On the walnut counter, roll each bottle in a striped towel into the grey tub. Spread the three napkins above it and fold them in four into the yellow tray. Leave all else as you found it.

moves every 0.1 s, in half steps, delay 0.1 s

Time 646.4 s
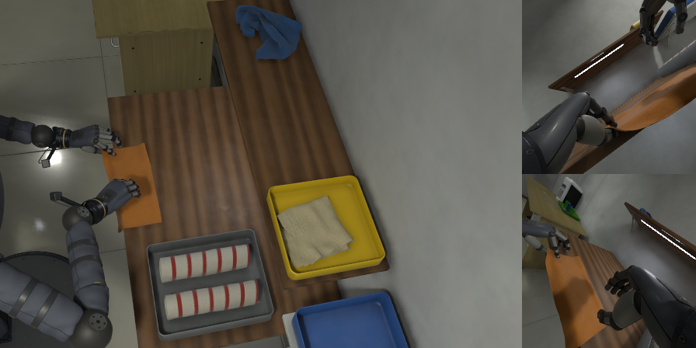C557 R449861452519594529546466582039t515520624i521574625m504574625r487575621l473576609e453810341 L431886507580560499440580500014t515468626i521454624m504424625r488432621l472442609e305849507

R514486508492486507500 L529500504
R512492507496492505500
R510498503 L529502504502502494500
hold
R509504502499500502500
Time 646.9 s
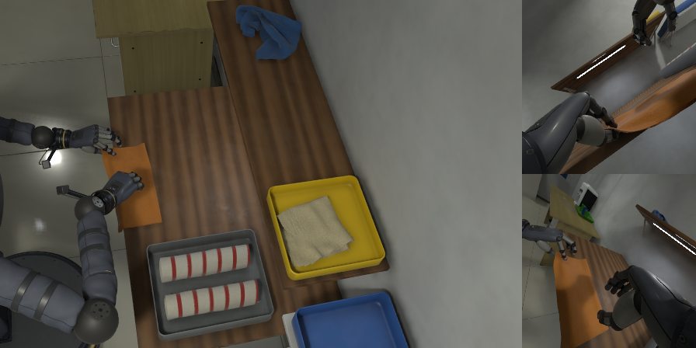C557 R449857453512596526540472587040t515519624i521574625m504575625r487575621l473577609e455804342 L431885507581558500442581500015t515470627i521456624m504424625r488432621l472442609e305850506

L530502507
hold
hold
hold
R510506503
R515508503
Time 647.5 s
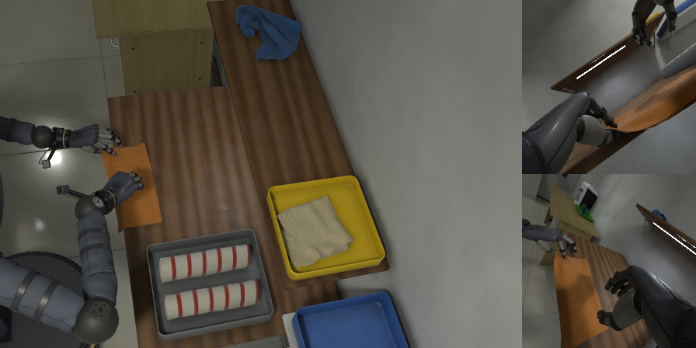C557 R449857453512596525540472587040t515519624i521574625m504575625r487575621l473577609e455803342 L431885507581558500442581500015t515470627i521456623m504424625r488432621l472442609e305850507

R516510505
R515508503
hold
hold
L520504503501500496500
L512502501501500498500
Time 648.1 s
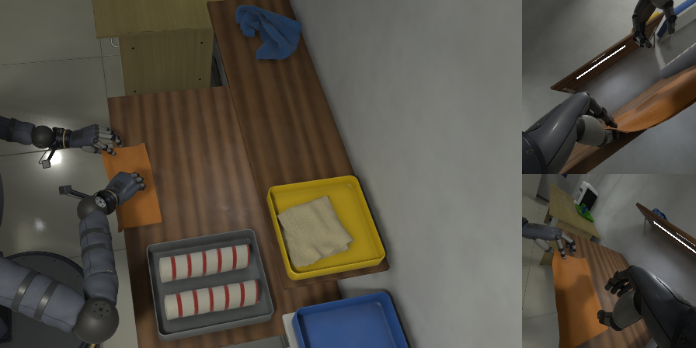C557 R451858453512596525540472587040t515519624i521574625m504575625r487575621l473577609e455804343 L431885507581558500442581500015t515470627i521456623m504424625r488432621l472442609e305850506

R507504500 L504500498
L500498497
L498492499
L498488499
L502488501
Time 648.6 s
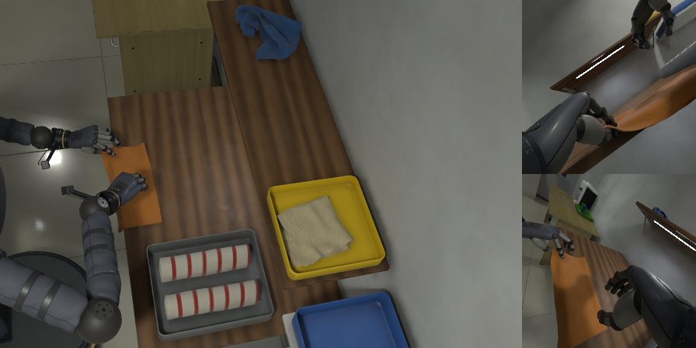C557 R452859453512596525540472587040t515519624i521574625m504575625r487575621l473577609e455804342 L430885506581559500441581500011t514464626i521453625m504424625r488432621l472442609e304849506

L503490502t503486496i499506497r500501500
L508490503i499507497m500501500
L510494503t503485495i499508497
L513498502r500501500
L514500501t503486495i499510496
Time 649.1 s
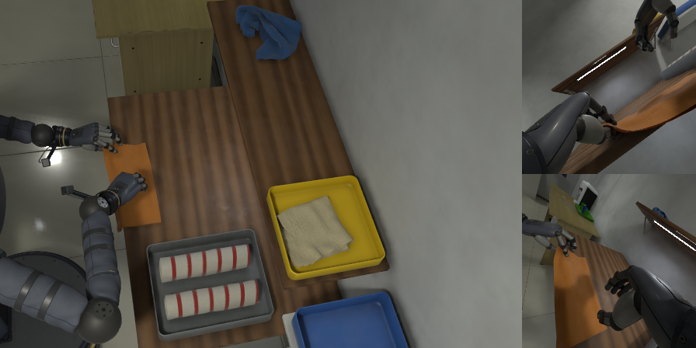C557 R452859453512596525540472587040t515519624i521574625m504575625r487575621l473577609e455804342 L432883507582558500442582500008t513461625i521450626m504425625r488433621l472442609e304849507

L513500502r500501500
L512500504
L509500502r500501500
L506500502
Lr500501500
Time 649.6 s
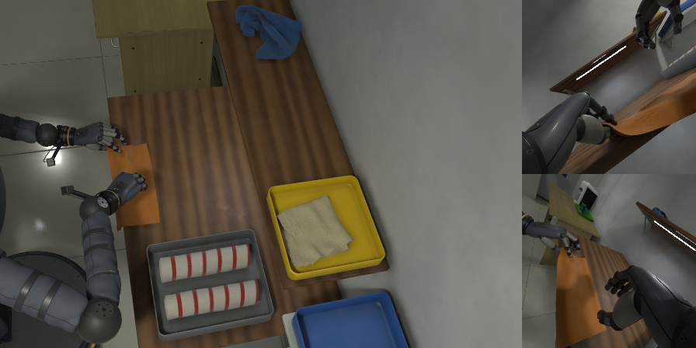C557 R452859454512596525540472587040t515519624i521574625m504575625r487575621l473577609e455804343 L435883507582558500442582500007t513460624i521450626m504425625r488435621l472442609e307851507

hold
Lr500501500
hold
Lr500501500
R502504501500498500500
R505510504497496500500
R508522509493492502500 Lr500501500
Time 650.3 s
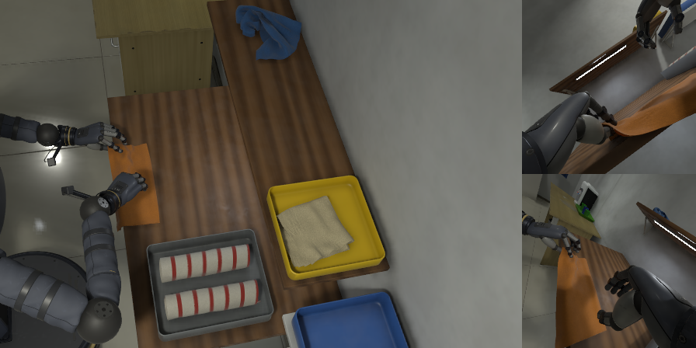C557 R452860454511596525539473588040t515519624i521574625m504575625r487575621l473577609e455803343 L435883508582558500442582500007t512459624i521450626m504425625r488437621l472442609e307851507

R513530512490490503500e513480527
R515538516489488504500 L500500500
R517542517488484503500 Lr500501500
R519544519488484503500
R520544517488484503500
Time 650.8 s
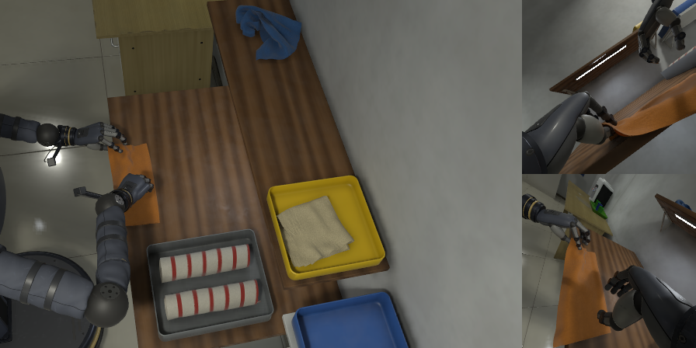C557 R455869457506598517529482594040t515519624i521574625m504575625r487575621l473577609e458799350 L435883508582558500442582500007t512459624i521450626m504425625r488438621l472442609e307851507

R518542516488486503500 Lr500501500
R515540516489486504500
R512536514490488503500
R510532510492490501500 Lr500501500
R506528505494492501500
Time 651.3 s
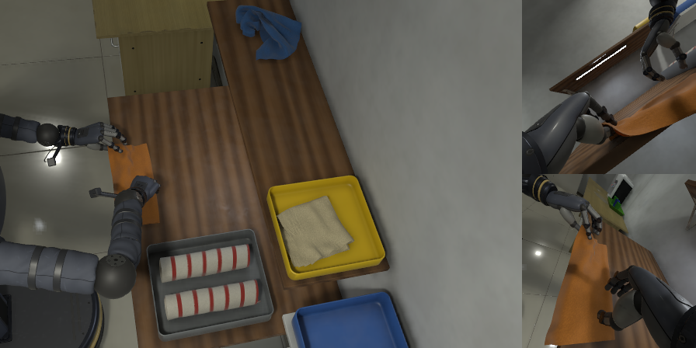C557 R459880461501600506517494598040t515519624i521574625m504575625r487575621l473577609e461792366 L435883508582558500442582500007t512459624i521450626m504425625r488439621l472442609e307851507

R505524504494492501500
R503520502496494502500e501482533 Lr500501500
R503516502497494500500e500486527
R502512501e500494517
R500508500
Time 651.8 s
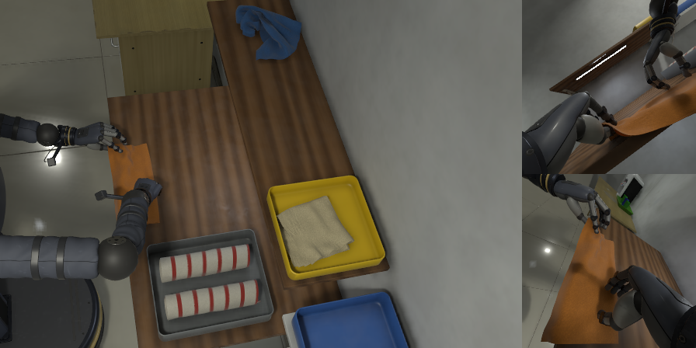C557 R461885462500600503511497599040t515519624i521574625m504575625r487575621l473577609e461789373 L435883508582558500442582500007t512459624i521450626m504425625r488440621l472442609e307851507

Lr500501500
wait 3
Lr500501500
hold
R496498499
R494496498
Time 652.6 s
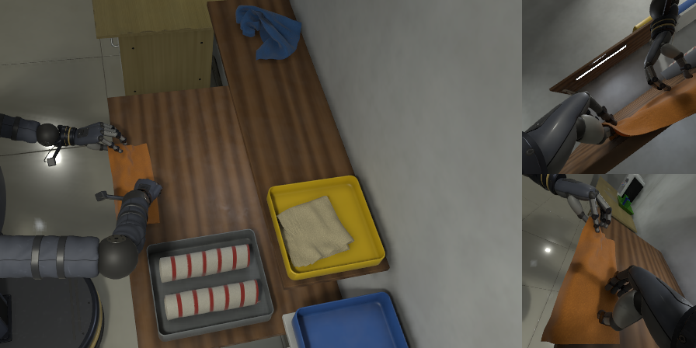C557 R460886462500600503511497599040t515519624i521574625m504575625r487575621l473577609e461789373 L435883508582558500442582500007t512459624i521450626m504425625r488442621l472442609e307851507

R494496498
hold
hold
hold
R500504500
R500508500
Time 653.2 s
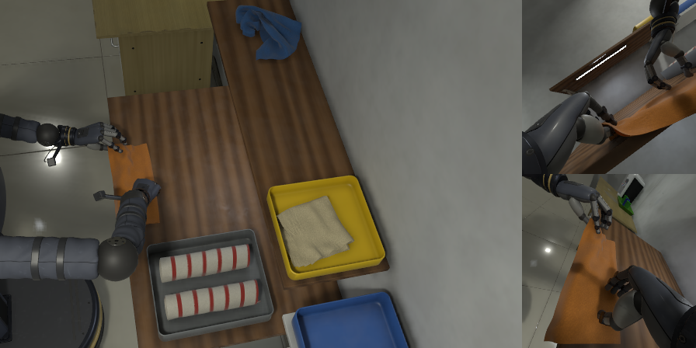C557 R459885462500600503511497599040t515519624i521574625m504575625r487575621l473577609e461790372 L435883508582558500442582500007t512459624i521450626m504425625r488442621l472442609e307851507

hold
R500502500
R500502500
hold
R500502500
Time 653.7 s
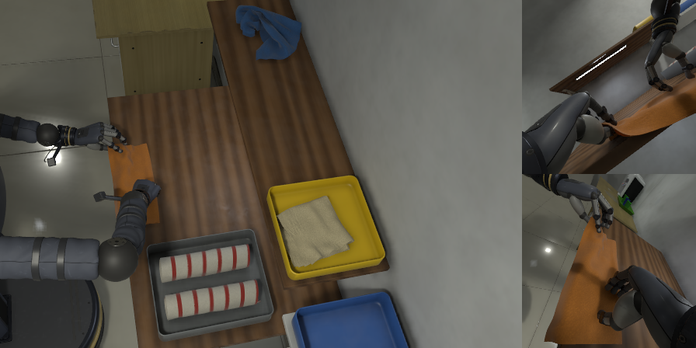C557 R459887462500600503511497599040t515519624i521574625m504575625r487575621l473577609e461791373 L435883508582558500442582500007t512459624i521450626m504425625r488442621l472442609e307851507

R504502501
R506502502
R506502502
R507502500
R509502502
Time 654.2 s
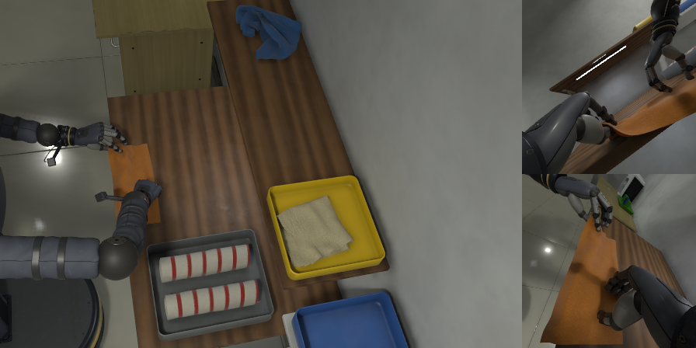C557 R460887462500600503511497599040t515519624i521574625m504575625r487575621l473577609e461790374 L435883508582558500442582500007t512459624i521450626m504425625r488442621l472442609e307851507

R510504503
R510504503
R512506501
R510506503t499501500
R510506500
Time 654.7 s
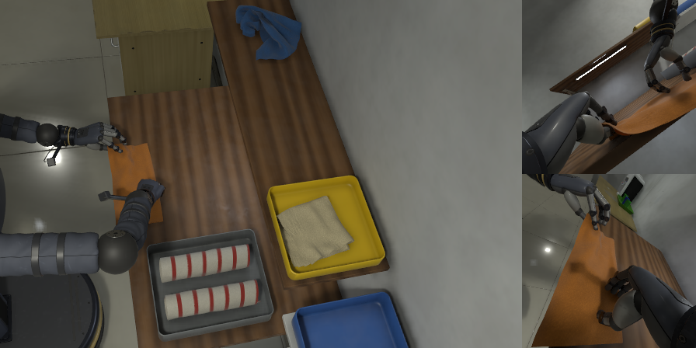C557 R463887463500600503511497599040t516519624i521574625m504575625r487575621l473577609e461788377 L435883507582558500442582500007t512459624i521450626m504425625r488442621l472442609e307851507

R507506500
R506506499
Rt498501500
R503506500
R503506500500498500500
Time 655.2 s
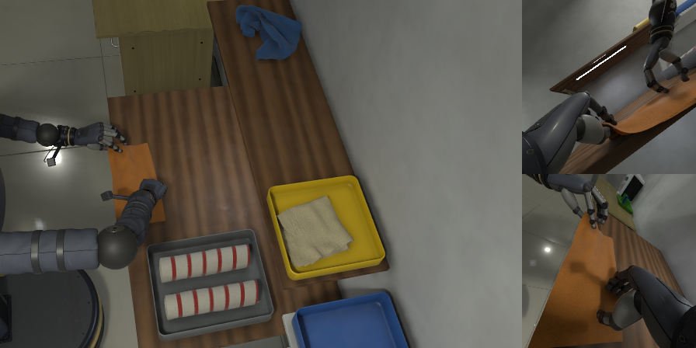C557 R464887463500600503511497599039t516520624i521574625m504575625r487575621l473577609e461787378 L435883507582558500442582500007t512459624i521450626m504425625r488442621l472442609e307851507

hold
R503506500500500500500t497500501
hold
R501506498
R501504498 L501500498503500500500
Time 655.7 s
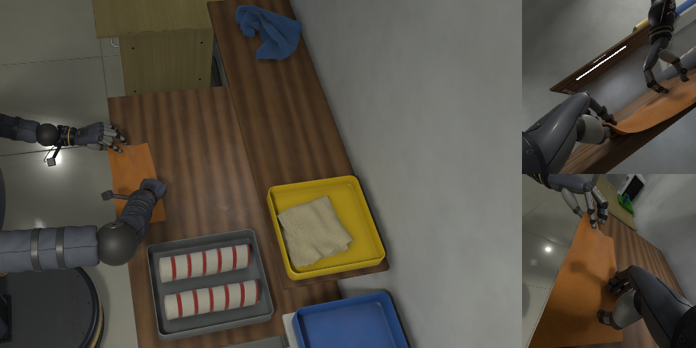C557 R464887463500600502511498599039t515520625i521574625m504575625r487575621l473577609e461786379 L435883507582558500442582500007t512459624i521450626m504425625r488442621l472442609e307851507

R501502498 L502498497
R501496498t498499499e502510484 L501494496508502499500
R500488500e503510480 L500490493516502499500
R498480499t500499499e502498484 L500488490522502501500e498498496
R497474500t502500500e501490486 L501486486527502500500
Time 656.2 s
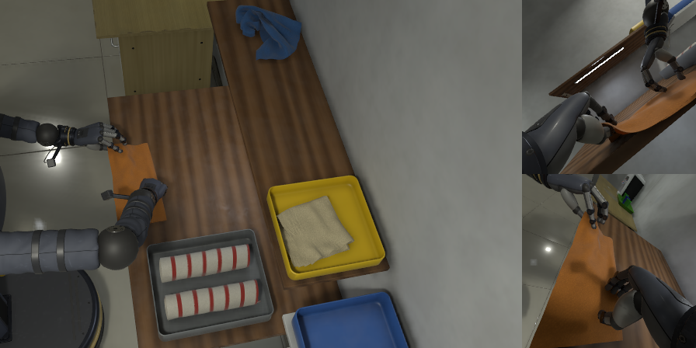C557 R464885463500600502511498599040t513519624i521574625m504575625r487575621l473577609e461786376 L435881506582557504443582508007t512459624i521450626m504425625r488442621l472442609e307850506

R497472500e501492478 L501484486530504500500
R499470502e501496476 L501484486530504500500
R497470500e501498476 L501484486530504500500
R497470500503500500500 L500484483530504500500
R496468502 L501480481530504500500
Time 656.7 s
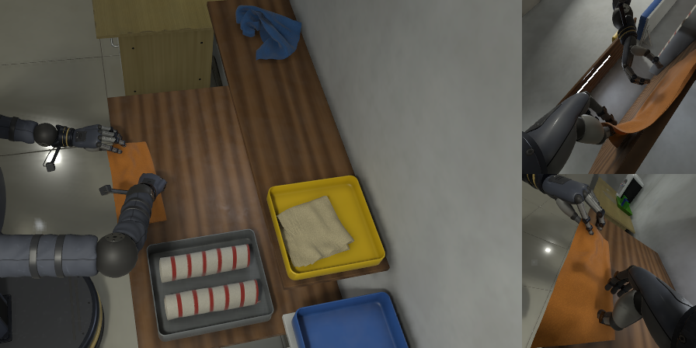C557 R464879463500600503511497599039t515520624i521574625m504575625r487575621l473577609e461786372 L436878504582555516443577529007t512459624i521450626m504425625r488442621l472442609e306851505

R496468502 L503482480530504500500
R494466505500498500500 L504482478530504500500
R494466505 L503482475530506500500
R492466507500498500500 L503482475532506501500
R492466507500498500500 L503482475532506501500
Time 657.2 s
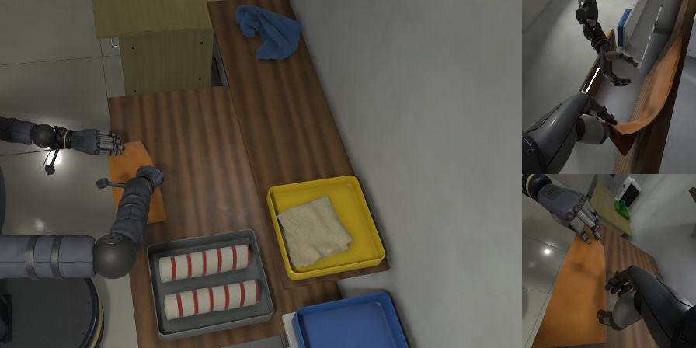C557 R462869464501600504510496599039t515520624i521574625m504575625r487575621l473577609e461779370 L436872498583548528445564554006t512459624i521450626m504425625r488442621l472442609e305851504

R492466507499498502500 L505482474532506501500
R492464507499498502500e496470505 L505482474530506500500
R491466508500496500500e496474505 L505484474529506501500
R490470510e496478505 L506486472530508503500
R490474513498498499500 L506488472530508503500
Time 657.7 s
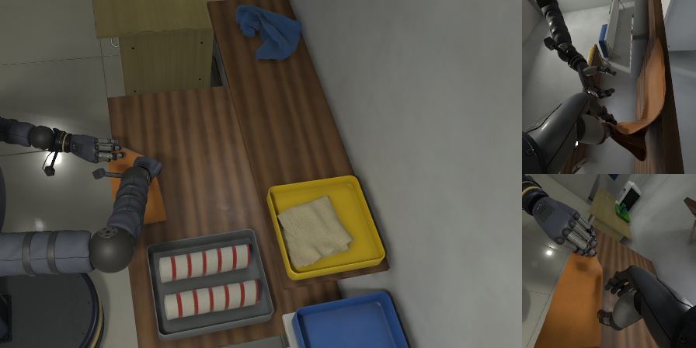C557 R460860466500600504508496600039t515520624i521574625m504575625r487575621l473577609e460774371 L438867492584541536447547571006t512458624i521450626m504425625r488442621l472442609e307851505

R491472516497498500500 L506486472530506503500
R491474518497496500500 L505490469529506504500
R490476520497496500500 L507490468529506504500
R489478519497496500500 L507492470529506504500
R490478517 L507492470529506504500
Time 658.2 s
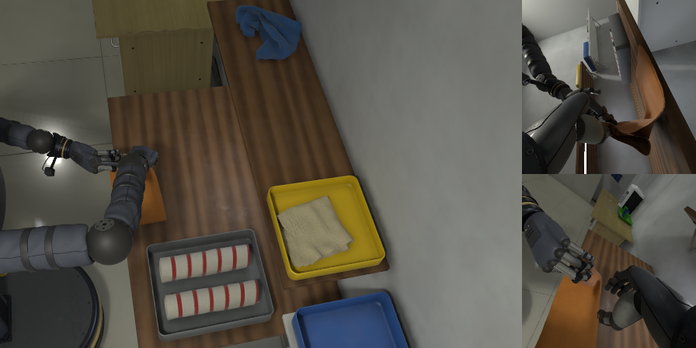C557 R457853471500600501505499600039t515520624i521574625m504575625r487575621l473577609e459770375 L440864483585531542451521584006t511458624i521450626m504425625r488442621l472442609e313853510

R491480516500498500500 L505492474526506505500
R492484514500496500500 L504492478520506503500
R494488511 L503496485513504502500
R498494506 L503498490509502502500
R499496502498500499500
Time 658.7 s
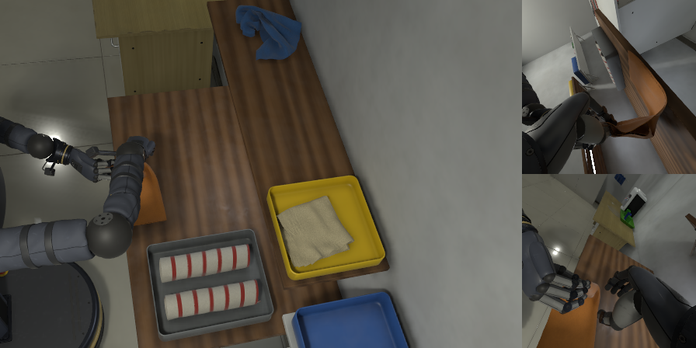C557 R455849474500600501502499600039t515520624i521574625m504575625r487575621l473577609e459769377 L441862478586526544454503589005t511458624i521450626m504425625r488442621l472442609e318854513

hold
L500498500500500500500
hold
hold
hold
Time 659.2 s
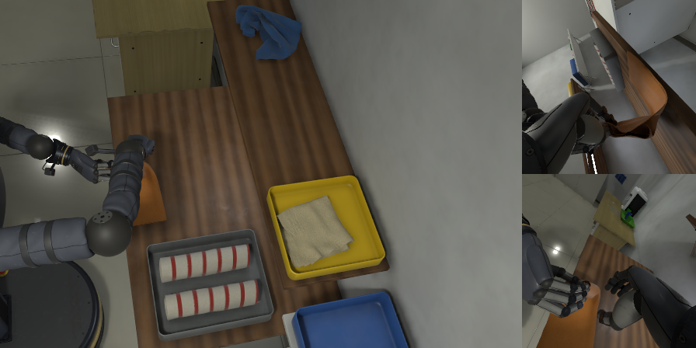C557 R455849474500600500502500600039t515520624i521574625m504575625r487575621l473577609e459768377 L441862478586525544454502589005t511458624i521450626m504425625r488442621l472442609e318854513

R500500500
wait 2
R502498501500502500500t500499500i500501500r500501500l500501500 L500502497502500501500
R504496501502504501500t500497500i500503500m500502500r500502500l500503500 L502502494
R507494500502508501500r500502500 L504504488503502500500
R510492500502514501500t500496500i500504500m500504500r500504500l500504500e498492499 L503506482503502500500
R513488502501518498500e500498497 L504508478504502501500
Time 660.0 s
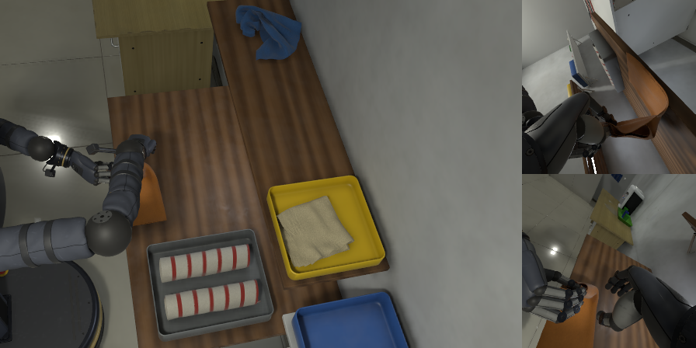C557 R457847475500600501508499600045t515517624i521577625m504577625r487577621l473580610e459767377 L442863475586524544455500589005t511458624i521450626m504425625r488442621l472442609e320855512

R516486502503522500500t500496500i500503500m500504500r500504500l500503500e503508490 L505508474504502501500
R518486503503524500500t500496500i500503500m500503500r500504500l500503500 L507510470504502501500
R518488503503524500500i500503500m500503500l500503500 L507512470506502502500
R513492502503524500500t500496500i500504500m500504500r500504500l500504500 L507514470505504504500
R510496500503526500500 L507516470505504504500
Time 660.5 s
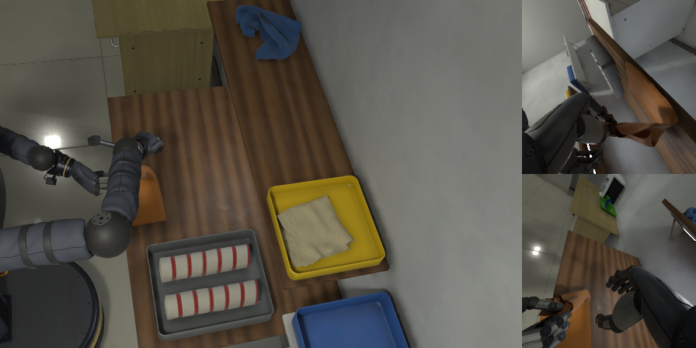C557 R461844475501600503529497596056t515511624i521582625m504582625r487583621l473586610e458767376 L443866468587524543457495590005t511458624i521450626m504425625r488442621l472442609e323859507

R508504499503528500500t500495500i500505500m500505500r500505500 L507518470506504502500
R507508498504528498500m500503500r500503500l500502500 L507520470506502502500
R504512498504528498500t500495500i500505500m500505500r500505500l500505499 L507524470505502504500
R502514497504528498500m500503500r500503500 L507524470505502504500
R499518494502528497500t500495500i500505500m500505500r500505500l500504498e503518510 L506524472506504502500
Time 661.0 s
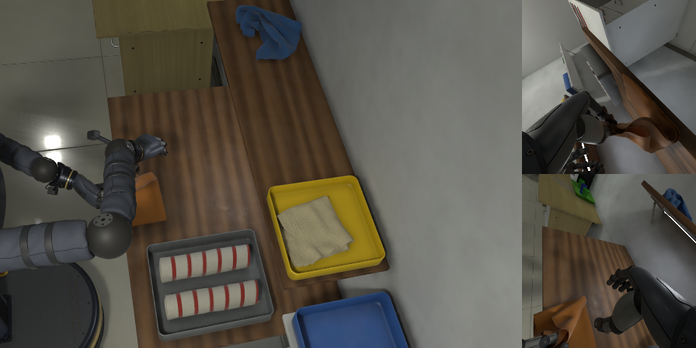C557 R463846475503600506550493586068t515505624i521588625m504588625r487589621l473591609e459769376 L445871461587524543459490590005t511458624i521450626m504425625r488442621l472442609e326862503

R493522492502528497500i500503500e503518510 L506524475506504502500
R490526490502530497500t500495500i500505500m500505500r500505500l499505498e503526512 L505522476503504502500
R485530487504530498500e503530512 L505524476503504502500
R482532484502528497500t500495500i500505500m500505500r500504500l499507497 L507522478504504501500
R480534483502528497500r500503500 L505522479504502501500
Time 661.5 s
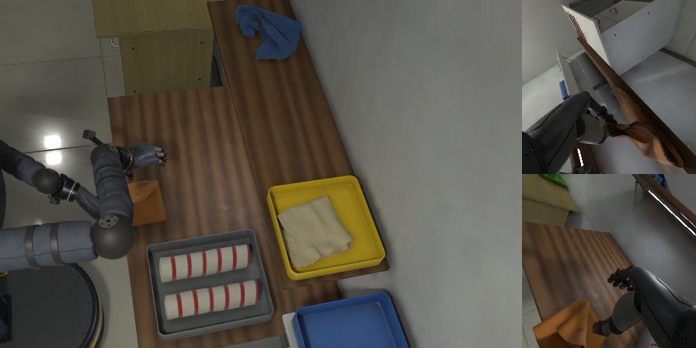C557 R460853472508599508573489568082t514498624i521596625m504595625r487596622l473594607e460777379 L447877453588523541462485591005t511458624i521450626m504425625r488442621l472442609e329864497

R483530485502524497500t501497500i500503500m500503500r500503500l499505498 L505520484503502502500
R486524489502518497500t501498500m500502500r500503500 L502514487
R490516493501512498500 L503510492502502501500
R494510495500508500500t500499500 L501506496
hold
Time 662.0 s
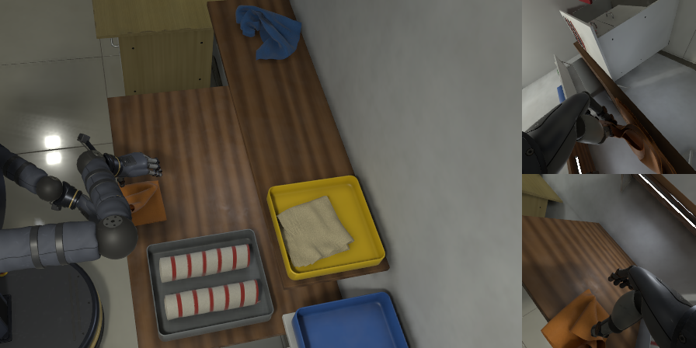C557 R457859469511599508582486555089t515494624i521599625m504599625r487600622l472599605e460783382 L448881450589523540464482591005t511458624i521450626m504425625r488442621l472442609e330865495

L498502499
hold
L500500500
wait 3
R497506498501500498500
R494512498
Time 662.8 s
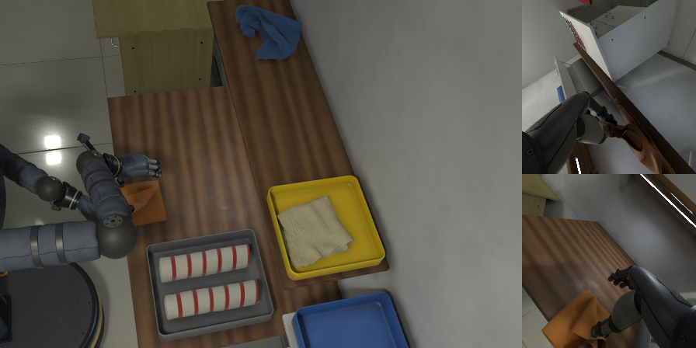C557 R457859469511599508582486555090t515494624i521599625m504599625r487600622l472599605e460783382 L448881450589524540464482591005t511458624i521450626m504425625r488442621l472442609e330865495

R490524497502500497500
R488532496502500494500
R486538495503500492500
R485538497505500494500e497560498
R486540495505500494500e496572489
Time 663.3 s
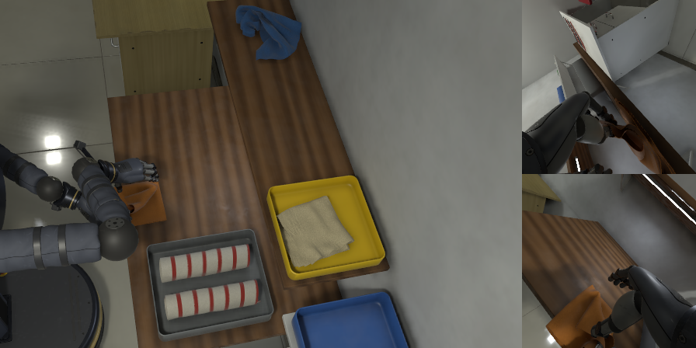C557 R454867468516598510581481555090t515494624i521599625m504599625r487600622l472599605e460793383 L448881450589524540464482591005t511458624i521450626m504425625r488442621l472442609e330865495

R491542496504502495500e493570490
R495542496504500495500e492558491
R498540496504500495500e491552488
R504536495504500495500e490548487
R506528495504500495500e491538486
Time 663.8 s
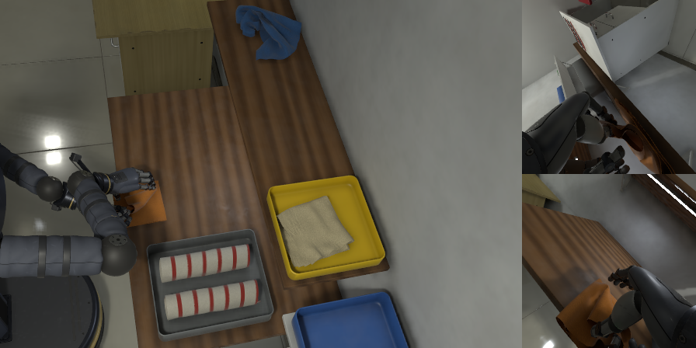C557 R453877467520597513581476554090t515494624i521599625m504599625r487600622l472599605e458808380 L448881450589524540464482591005t511458624i521450626m504425625r488442621l472442609e330865495

R511518496e496520489
R516510495500502500500e499508492
R519504494e502500491
R519500494500502500500
R520500493
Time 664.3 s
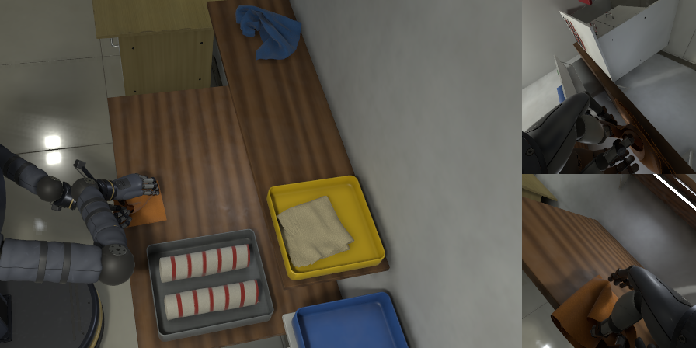C557 R457881466522597514581474553090t515494624i521599625m504599625r487600622l472599605e457811377 L448881450589524540464482591005t511458624i521450626m504425625r488442621l472442609e330865495

R520500493500502500500
R520502493
R519502494500502500500
R519500494
R519500494500502500500
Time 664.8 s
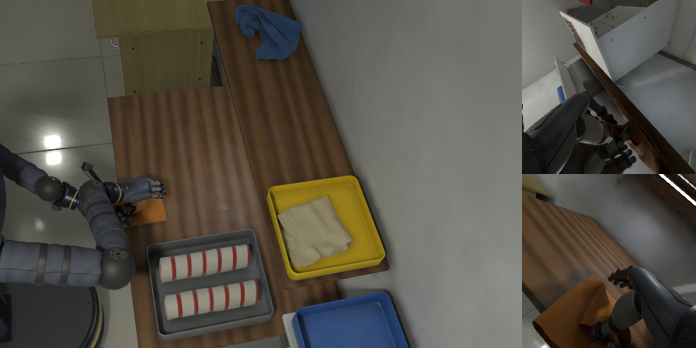C557 R462881464522597514582474551090t515494624i521599625m504599625r487600622l472599605e458810374 L448881450589524540464482591005t511458624i521450626m504425625r488442621l472442609e330865495

R520502493500504500500
R520502493e502492497
R519500494500504500500
R521500495499504502500
R519502494499504502500
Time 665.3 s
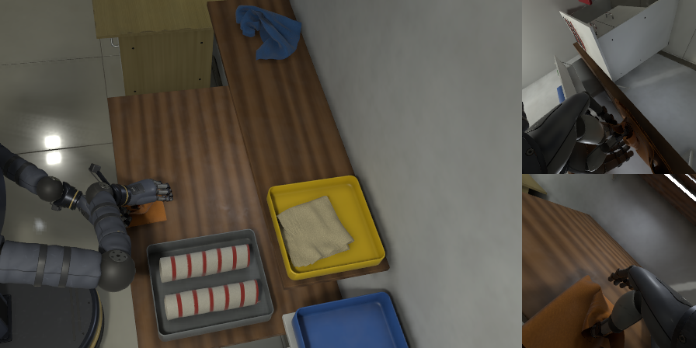C557 R467882463522597513583474549090t515494624i521599625m504599625r487600622l472599605e458809373 L448881450589524540464482591005t511458624i521450626m504425625r488442621l472442609e330865495

R520500493499504502500
R520500493
R521500495499504502500
R519500494
R518500496499504502500
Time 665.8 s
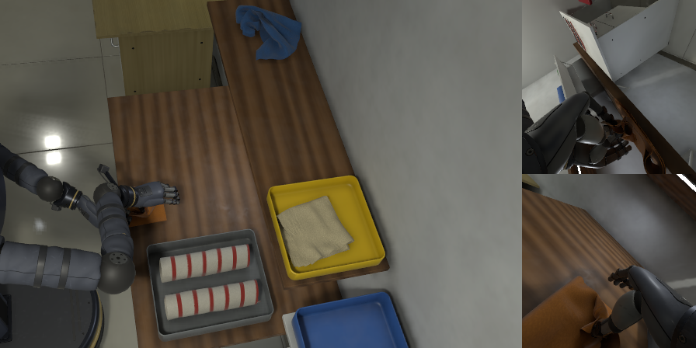C557 R473882461521597511585476546090t515494624i521599625m504599625r487600622l472599605e459808372 L448881450589524540464482591005t511458624i521450626m504425625r488442621l472442609e330865495

R514500495
R510500497
hold
hold
hold
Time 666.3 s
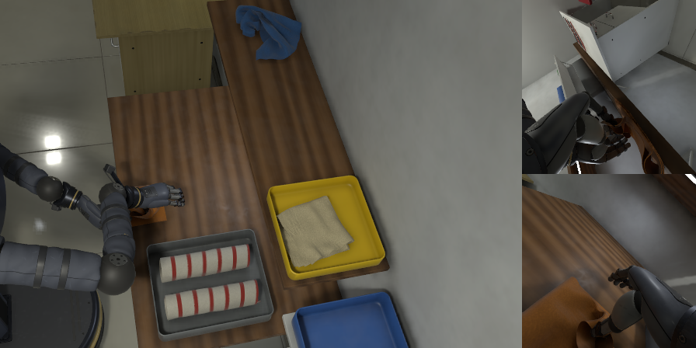C557 R475882460520597510586477545090t515494624i521599625m504599625r487600622l472599605e459808371 L448881450589524540464482591005t511458624i521450626m504425625r488442621l472442609e330865495

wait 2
R501500498 L501500498502500501500
R504500498500502500500 L500500497502500504500
R510500497 L500502497502498507500
R514500498500504503500e502492501 L500502497504498508500
R515500496 L501500496504498508500
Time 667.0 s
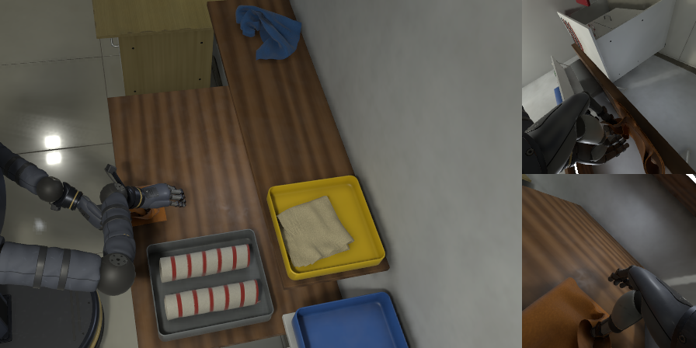C557 R477882460520597510587478544090t515494624i521599625m504599625r487600622l472599605e459807371 L448882450587526541464479591005t511458624i521450626m504425625r488442621l472442609e332866495

R515500496499504502500 L501500496504498508500
R516500495 L501502496504498511500
R515498496500504500500 L501502496504498511500
R515500496 L502502497506498509500
R515500496500504500500 L501502496506498509500
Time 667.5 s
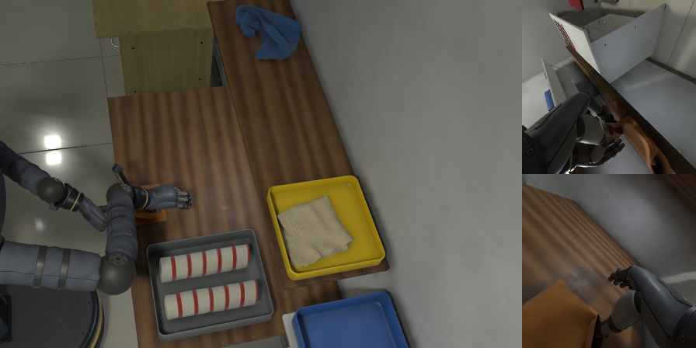C557 R481882459519598509589479541090t515494624i521599625m504599625r487600622l472599605e459807371 L448882449584532544464472589005t511458624i521450626m504425625r488442621l472442609e336867494

R516500495499504502500 L501502496504498511500
R516500495499504502500 L501502496504498511500
R516500495 L501502496504498511500
R516500492500502500500t499503501 L501502496506496512500
R517500490500504500500 L501502496506496512500t506488496m500501500r500501500e523504489
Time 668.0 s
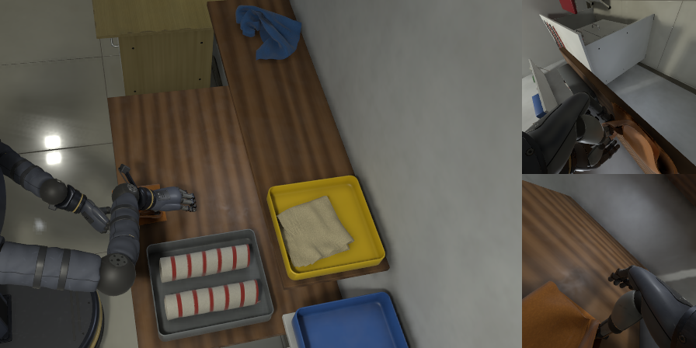C557 R485882457519598508590480539094t516490623i521599625m504599625r487600622l472599605e459806370 L449883448579538548465464587005t510457623i521450626m504425625r488442621l472442609e341868491

R517500490t499506501 L499502494506498512500t506485495i499512495m500502500e527502497
R516500492499502502500t499507501 L499502494504498511500t506483494i498513495e529502501
R516500492499502502500t498509502 L499502494504498511500t507481492i497514494m500502499r500502499
R512498494500502500500t498510502 L498502496503498510500t507481491i497516493m500502499e520502497
R506500495 L498500496t509483493i500516494
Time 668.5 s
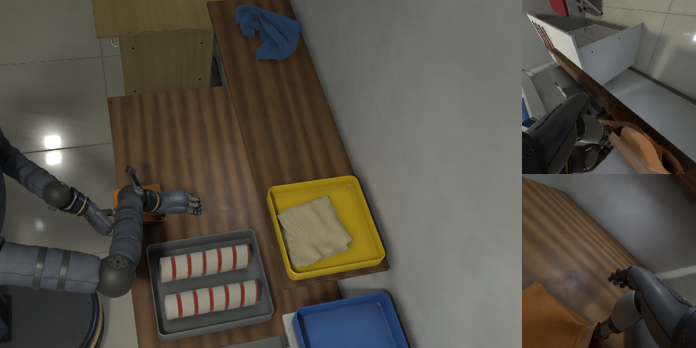C557 R489882455517598507591481537091t515492624i521599625m504599625r487600622l472599605e459806369 L449884447575542551467457584001t507454622i518449626m504428624r488444621l472442609e347868491

Lt510481492i501517493
Lt510479491i500518492m500501500
Rt499508502 L497500500502500501500l500501500
Rt499509502 Li497512494m500502500
hold
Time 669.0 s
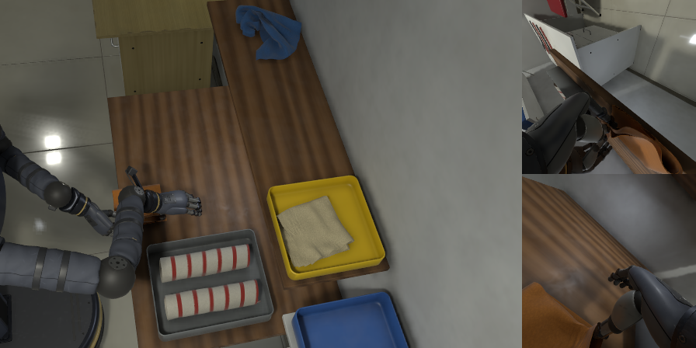C557 R489882455517598507591481536092t515492624i521599625m504599625r487600622l472599605e459806368 L449884447574543551468456584000t506450621i521454624m504429624r488445620l472442609e348869491

Rt498509502
Rt498510502
L500500500
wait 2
Rt499509501
hold
R501500498 L496500499t511489495i498508496m500503500
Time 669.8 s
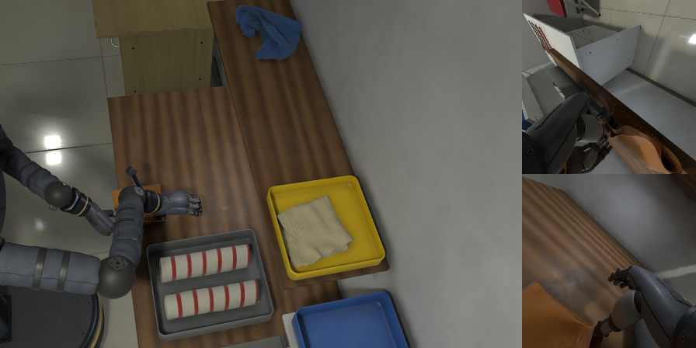C557 R489882455517598507591481536089t515494624i521599625m504599625r487600622l472599605e459806368 L449884447574543552468456584000t506449621i521455624m504430624r488445620l472443609e349869490

R500500497 L494500498t510502501i499498500m500507501r500498501l500498500
R495500494 Lt509513503i500489501m500511501r500497501l500497500
R490498493 Lt510516504i501487502r500497501l500497500
R492498491 L497500498t511517504i501485501r500497501l500497500
R492500491t499503501 L498500499498498499500m500503500
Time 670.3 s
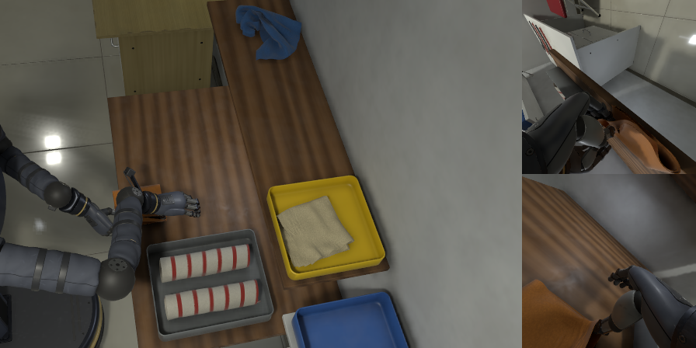C557 R487882453518598507591481536082t514501625i521599625m504599625r487600622l472599605e459806367 L448884447574543551468456584009t515465624i521442625m504441625r488441622l472439609e348869490

R494500491t500495499 Lt501505500i500495500m500498500r500496500l500496500
R496500492t501493499 L500500500m500496500r500496500
R499498492t501494499 Lt498502500i500498500m500494500r500495500l500495500
R500498493 L500498497
R502498491 L498498496t499503500i500497500m500496500r500496500l500496500
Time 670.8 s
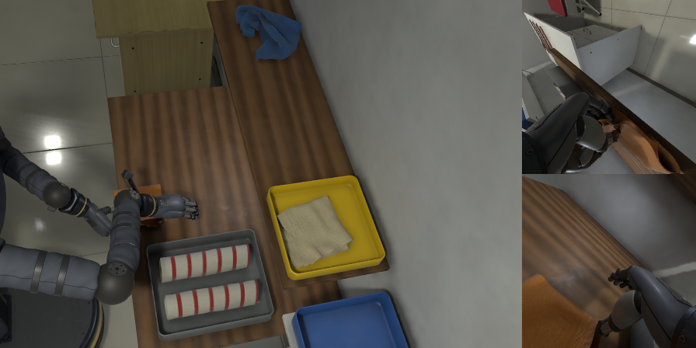C557 R487882451518598507591481536088t515495625i521599625m504599625r487600622l472599605e459806365 L448884447574543552467456584019t515471624i521436625m504436625r488436622l473434609e348869490

R500498490 L496498495r500498500l500498500
R501496488 L490498493t500502500i500498500m500498500r500498500l500498500
R501492488 L486498489
R500490487 L481498486
R498488486501500498500 L479498485t500501500i500499500m500499500r500499500l500499500
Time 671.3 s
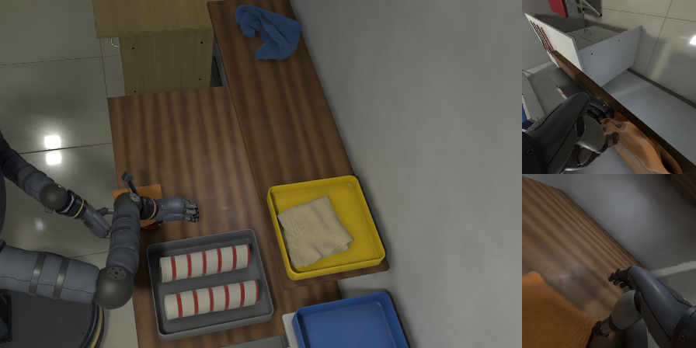C557 R487881448518598507591481536089t515495625i521599625m504599625r487600622l472599605e459805362 L446884445574543552467457584025t515473625i521433625m504433625r488432622l473430609e347869489

R496480489e502484487 L476496485
R490470493501500496500e503480490 L472494487t500502500i500499500r500499500l500499500
R486462495502500494500e503478490 L468494489t500501500
R484458495503500492500 L467492491t500501500i500499500m500499500r500499500l500499500
R485456497503500492500 L467494491
